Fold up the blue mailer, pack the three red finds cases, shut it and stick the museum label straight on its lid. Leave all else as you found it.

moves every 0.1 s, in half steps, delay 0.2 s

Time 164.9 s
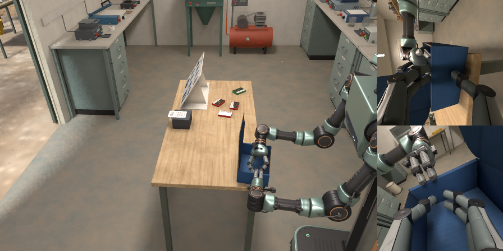C534 R573772547476541412414534539012t500485645i512514647m488514646e665748583 L571769534525531592491595470036t500528646i512475647m488475647e634746466

R501494502 L502502499494500499500i500502499m500502499
R502486506 L502500499492500499500
R505476509 L502492499490500500500m500502499
R505474509 L502484499491500502500m500502499
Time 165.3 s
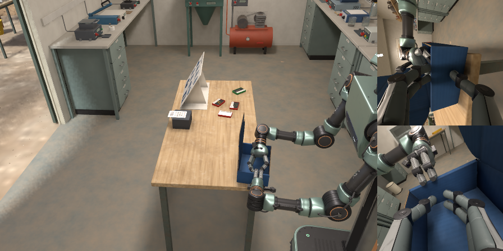C534 R573770548476541412414534539012t500485645i512514647m488514646e665748583 L571769534525533591491594468036t500528646i512474647m488474647e634746466

R504482507 L503486500494500502500i500501500m500501500
R503492503 Li500498500m500499500
Lm500498500
L502498499m500498500
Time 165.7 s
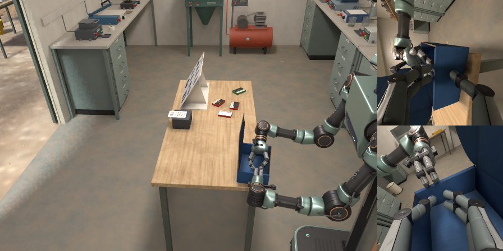C534 R573767549476541412414534539012t500485645i512514647m488514646e665748584 L571767534525538589490593464035t500528646i512475646m488476646e635746466

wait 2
R503498500 L503496500
R504496499 L504496499
L504496499
R503498500 L504498499
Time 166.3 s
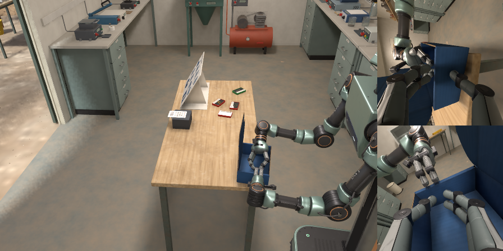C534 R573767549476541412414534539012t500485645i512514647m488514646e665748584 L571767534525538589490593464037t500528646i512474646m488474646e635746466

hold
hold
hold
hold
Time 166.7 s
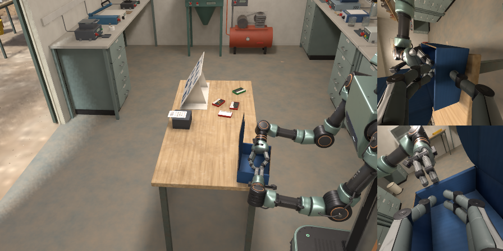C534 R574767549476541412414534539012t500485645i512514647m488514646e665748584 L571767534525538589490593464037t500528646i512474646m488474646e635746466

hold
R515470540502492519500t500493500i500507500m500507500 L500496503496500501500t500494499i500504500m500504500
R527446576508486538500 L498492504491500502500
R526454579511480548500 L499490506490500503500m500504500
R519474564510476554500 L500492503490500503500i500501500m500501500
R512484555513476557500 L498494501490500503500t500495499i500503499m500504499
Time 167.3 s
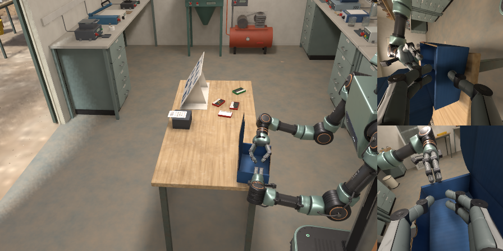C534 R577759561475540412406511531024t500479645i512520647m488520646e669748595 L571766534524542587489591459028t500523645i512477646m488477646e635746467

R507492546514476555500 L497494503491500502500t500499500i500501500m500501500
R507492546514476558500 L497494503491500502500t500496499i500503499m500504499
R507492546514476555500 L497494503490500503500t500502501i500500501m500500501
R508494545519474554500 L498492504490500503500
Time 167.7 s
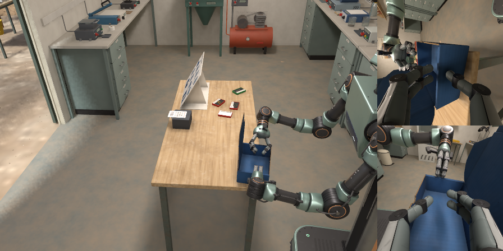C534 R579757573475538411406467513026t500478645i512521647m488521646e671746606 L570765535523549584488587453023t500520645i512479646m488480646e634746469

R507494543522470552500 L498492501490500503500
R508496538527468545500 L498494501488500505500
R508498535534468542500 L497494503488500505500
R508498532539468538500 L498494504487500503500
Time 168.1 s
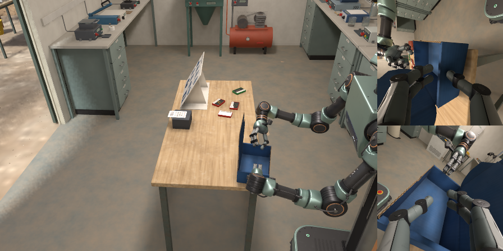C534 R581756584479546414429432481026t500478645i512521647m488521646e669743613 L569764535522558579485582444025t500522645i512479647m488479647e633745472

R507498533540468537500 L498496504485500504500
R508498532539468535500 L498498504485502504500
R509498529539468535500 L498498504485502504500
R508504525537472532500 L498498504485500504500
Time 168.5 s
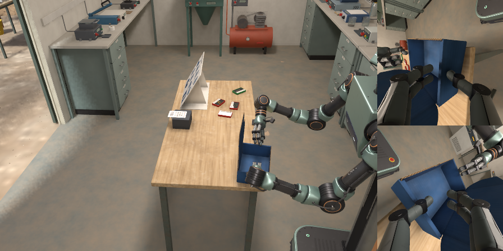C534 R582756591484565426459428445026t500478645i512521647m488521646e666741616 L568764536521567572482575436025t500522645i512479647m488479647e632744476

R507514521533476527500 L498498504485500504500
R505532512520486515500 L498498504485500504500
R504542502508494504500 L498500504485500504500
R503540497507498499500 L501510504488500505500
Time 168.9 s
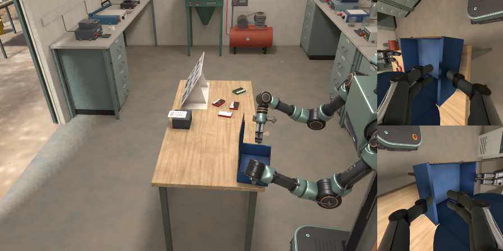C534 R583761595482576437479435427026t500478645i512521647m488521646e667742616 L567764537519574565480568429025t500522645i512479647m488479647e631743481

R503530495507500499500 L504520502490500503500
R503524495506502498500 L507524499491500502500
R503522495506502498500 L507522499491500502500
R505512496506500498500 L504514499
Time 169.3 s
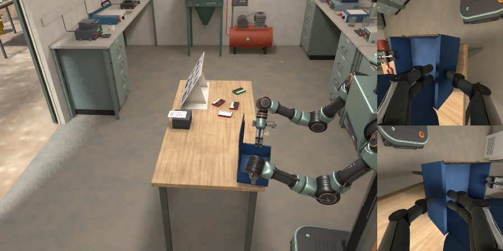C534 R584769595484579441478439424026t500478645i512521647m488521646e668744612 L568769538517580558478560423025t500522645i512479647m488479647e632743485

R503502497
hold
L502498499
R502498499
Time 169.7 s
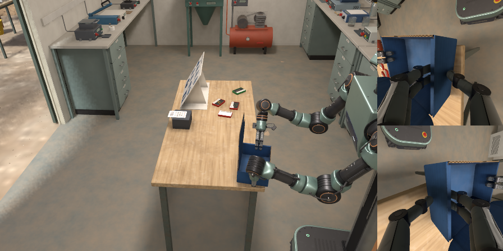C534 R584770595484580443478441423026t500478645i512521647m488521646e668744611 L568770538516581557478559422025t500522645i512479647m488479647e633743486

hold
Rt500505500i500495500m500496500 Lt500495500i500505500m500506500
hold
Ri500495500m500496500 Lt500495500i500505500m500506500
Rt500505500i500495500m500496500 Lt500495500i500505500m500506500
Rt500504500i500495500m500496500 Lt500495500i500505500m500506500
Rt500505500i500495500m500496500 Lt500497500i500505500m500506500
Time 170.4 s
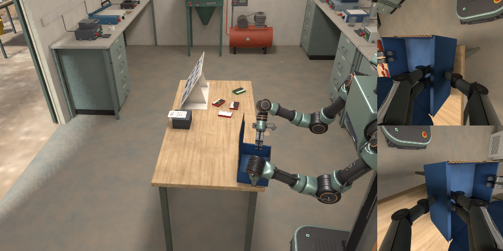C534 R584770595484580443478441423016t500483645i512516647m488517646e668744611 L568770538516581557478559422015t500517646i512484647m488486647e633743486

Rt500499500i500495500m500496500 Lt500500499i500506500m500501500
Rt500501500i500499500m500501500 Lt500496498i500502499m500504498
Rt500505498i500496498m500497499 Lt500491497i500505498m500507497
Rt500510496i500494497m500495498 Lt500487495i500507496m500510496
Rt500512495i500491496m500492497
